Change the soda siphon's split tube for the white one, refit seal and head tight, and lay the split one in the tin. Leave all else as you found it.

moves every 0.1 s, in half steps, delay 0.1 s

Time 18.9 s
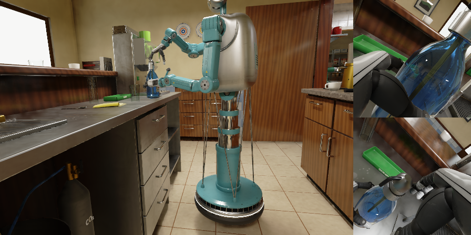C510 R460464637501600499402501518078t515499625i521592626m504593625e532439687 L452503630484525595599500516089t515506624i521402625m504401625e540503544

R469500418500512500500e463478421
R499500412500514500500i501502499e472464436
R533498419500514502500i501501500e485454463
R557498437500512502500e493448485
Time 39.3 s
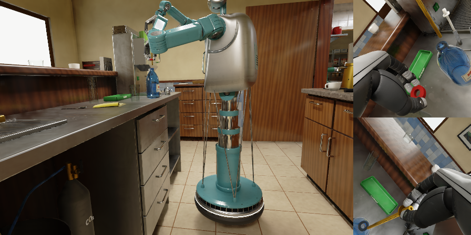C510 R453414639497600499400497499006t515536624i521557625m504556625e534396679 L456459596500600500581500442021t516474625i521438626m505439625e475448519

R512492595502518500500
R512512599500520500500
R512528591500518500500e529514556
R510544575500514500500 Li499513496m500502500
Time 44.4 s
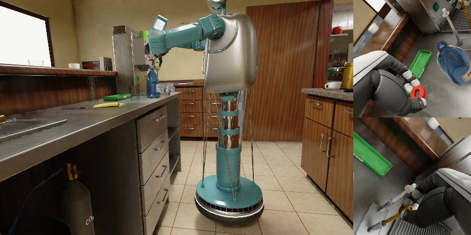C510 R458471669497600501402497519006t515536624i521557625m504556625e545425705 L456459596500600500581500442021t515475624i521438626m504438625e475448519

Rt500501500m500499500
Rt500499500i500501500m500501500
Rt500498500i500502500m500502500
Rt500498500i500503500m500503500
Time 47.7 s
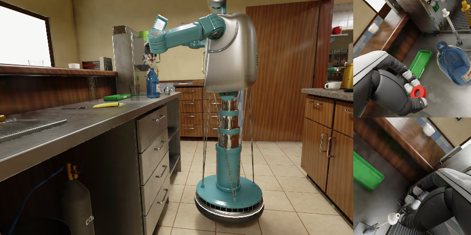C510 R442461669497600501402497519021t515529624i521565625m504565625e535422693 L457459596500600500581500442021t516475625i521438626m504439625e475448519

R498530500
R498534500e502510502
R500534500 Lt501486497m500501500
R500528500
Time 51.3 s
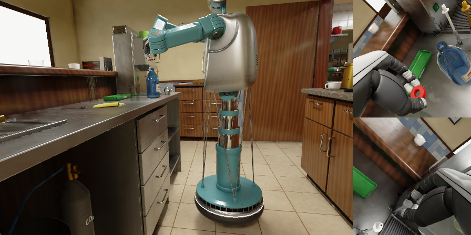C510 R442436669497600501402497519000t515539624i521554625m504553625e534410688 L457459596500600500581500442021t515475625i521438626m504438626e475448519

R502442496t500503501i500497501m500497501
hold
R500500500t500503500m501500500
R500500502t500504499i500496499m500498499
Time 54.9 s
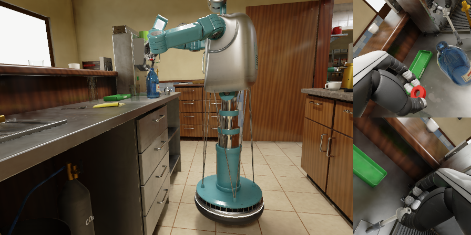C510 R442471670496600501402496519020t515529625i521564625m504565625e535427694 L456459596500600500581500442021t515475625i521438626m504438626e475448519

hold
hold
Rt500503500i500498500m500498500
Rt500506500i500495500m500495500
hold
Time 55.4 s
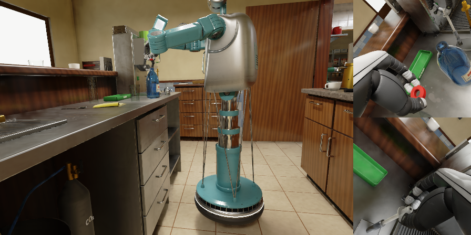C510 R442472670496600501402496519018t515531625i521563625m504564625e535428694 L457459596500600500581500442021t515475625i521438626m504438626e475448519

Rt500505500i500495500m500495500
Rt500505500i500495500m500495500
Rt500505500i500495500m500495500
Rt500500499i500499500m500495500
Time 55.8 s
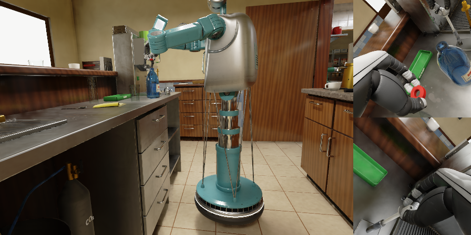C510 R442472670496600501402496519007t515536625i521558626m504558625e535428694 L457459596500600500581500442021t515475625i521438626m504438626e475448519

Rt500502499i500498499m500499500
Rt500505499i499497499
Rt500506499
hold
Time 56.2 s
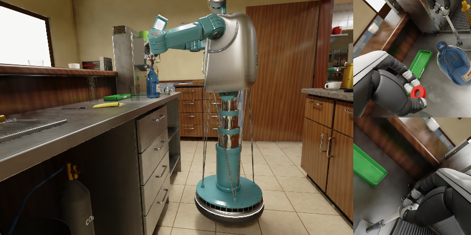C510 R442472670496600501402496519005t515536625i521557626m504556626e535428694 L456459596500600500581500442021t515475625i521438626m504438626e475448519

Ri500497499m500499499
hold
hold
hold
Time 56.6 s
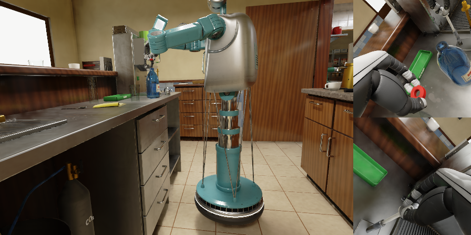C510 R442472670496600501402496519005t515537625i521556626m504556625e535428694 L456459596500600500581500442021t515475625i521438626m504438626e475448519

R502498498
R502490498
R502480500
R502468500
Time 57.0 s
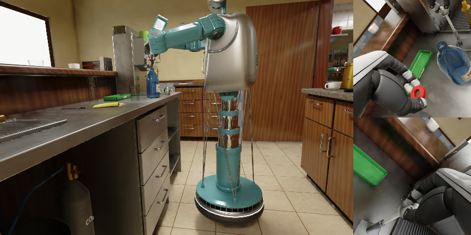C510 R442470670496600501402496519005t515537625i521556626m504556625e535427694 L456459596500600500581500442021t515475625i521438626m504438626e475448519

R502456500
R502440500e498466496
R502428500e502458496
R502418500e497458490
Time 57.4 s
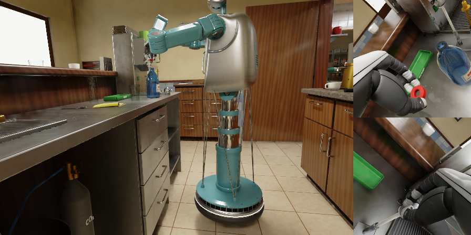C510 R443458670496600501402496519005t515537625i521556626m504556625e535420694 L456459596500600500581500442021t515475625i521438626m504438626e475448519

R500410498e499454486
R500408498
R500408500
R500406500
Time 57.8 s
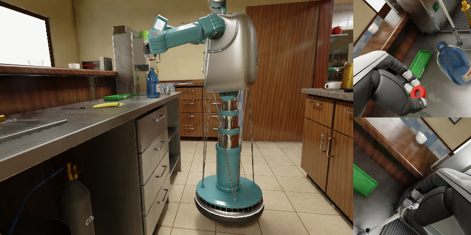C510 R443441670496600501402496519005t515537625i521556626m504556625e535413691 L456459596500600500581500442021t515475625i521438626m504438626e475448519

R500408498
R501412494500498500500
R503420486500496500500
R507434469500494500500
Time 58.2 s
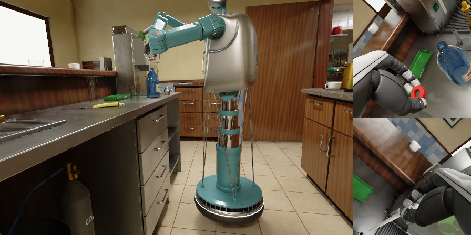C510 R443422669496600500402496518005t515537625i521556626m504556625e534403684 L456459596500600500581500442021t515475625i521438626m504438626e475448519

R512448453500492500500
R517464436502488500500e500474478
R519478422500484500500e501480484
R522496408500482500500e497492488
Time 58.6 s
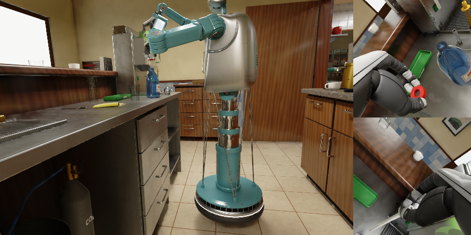C510 R446412658496600501401496511005t515537625i521556626m504556625e533397678 L456459596500600500581500442021t515475625i521438626m504438626e475448519

R524510404500482500500e493502491
R521518414500482498500e493506491
R518522426500484498500e493508491
R515522443498488500500
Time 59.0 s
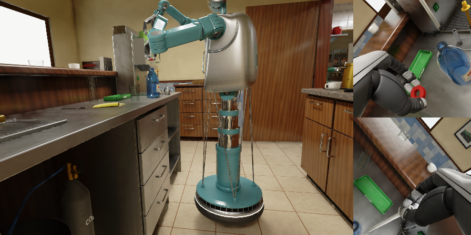C510 R451415637497600500400497496005t515537625i521556626m504556625e532397675 L456459596500600500581500442021t515475625i521438626m504438626e475448519

R511520459498492500500
R506516479
R501516490
R500510498
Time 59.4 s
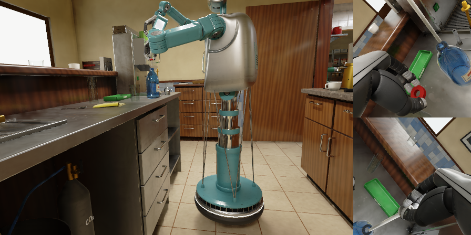C510 R452419631496600499400496493005t515537625i521556626m504556625e531399675 L457459596500600500581500442021t515475625i521438626m504438626e475448519

hold
hold
hold
R500500498
R497500494
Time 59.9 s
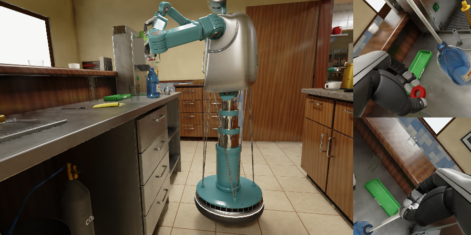C510 R452419631497600499400496493005t515537625i521556626m504556625e531399676 L457459596500600500581500442021t515475625i521438626m504438626e475448519

R497502494
R498504496
R500506498
R500508498
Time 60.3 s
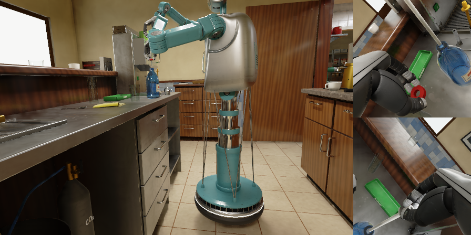C510 R452420630497600499400496493005t515537625i521556626m504556625e531399675 L457459596500600500581500442021t515475625i521438626m504438626e475448519

R500510500
R500510500
R500510500
R500510500
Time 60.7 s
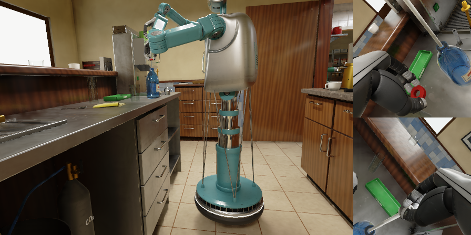C510 R452422630497600499400496493005t515537625i521556626m504556625e530400676 L457459596500600500581500442021t515475625i521438626m504438626e475448519

R500508500
hold
hold
hold
R500506500
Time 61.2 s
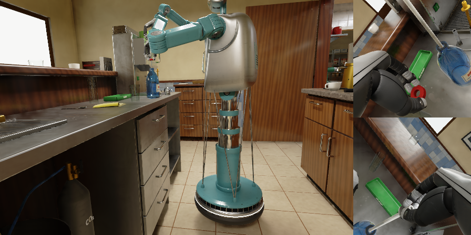C510 R452423630497600499400497493005t515537625i521556626m504556625e530401676 L457459596500600500581500442021t515475625i521438626m504438626e475448519

R500518500
R500532502
R500544502
R500556500
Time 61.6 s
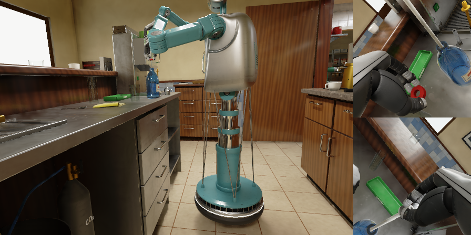C510 R452429630497600499400496493005t515537625i521556626m504556625e530404678 L457459596500600500581500442021t515475625i521438626m504438626e475448519

R500564500e500528518
R500568502e500530518
R500568502e497532514
R502568502t502505498e499532516
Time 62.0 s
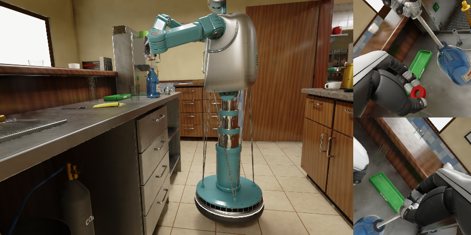C510 R452443630497600499400497493005t515537625i521556626m504556625e530411682 L457459596500600500581500442021t515475625i521438626m504438626e475448519

R502570500
R500568500
R500564502
R500558502
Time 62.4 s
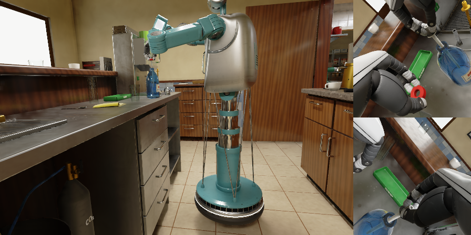C510 R452456630497600499400496493004t516537624i521557626m504556625e530417684 L456459596500600500581500442021t515475625i521438626m504438626e475448519

R500550500
R500536500t500504499
R500526500
R500516500
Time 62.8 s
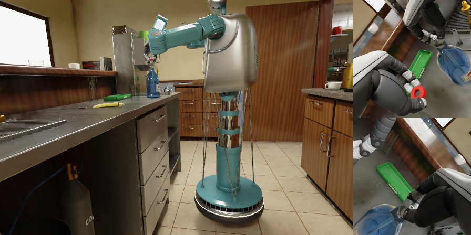C510 R452466630497600499400497493004t515537624i521557626m504556625e530423685 L456459596500600500581500442021t515475625i521438626m504438626e475448519

R500508500t500503499
Rt500501500i500499500
Rt500499500i500501500m500501500
Rt500499500i500502500m500502500
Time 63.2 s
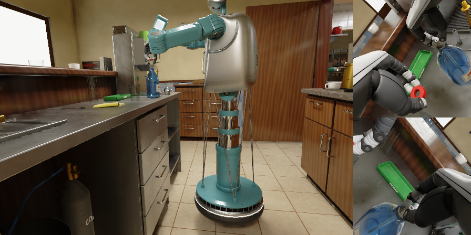C510 R452467630497600499400497493005t515536625i521557626m504556625e530424685 L457459596500600500581500442021t515475625i521438626m504438626e475448519

Rt500498500i500502500m500503500
Rt500498500i500503500m500503500
Rt500494500i500506500m500506500
Ri500506500m500506500
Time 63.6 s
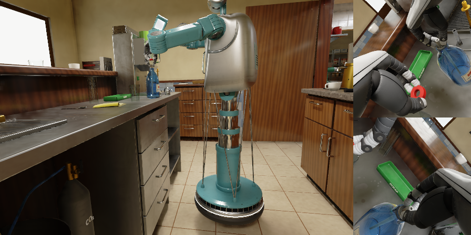C510 R452467630497600499400497493011t515534625i521560626m504560625e530424685 L457459596500600500581500442021t515475625i521438626m504438626e475448519

hold
Rt500498500
hold
hold
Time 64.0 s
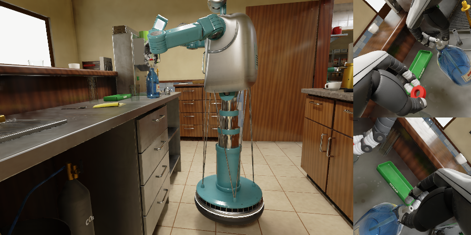C510 R452467630497600499400497493021t515529624i521565626m504565625e530424685 L457459596500600500581500442021t515475625i521438626m504438626e475448519

hold
hold
hold
R500490500
R500480502500498500500
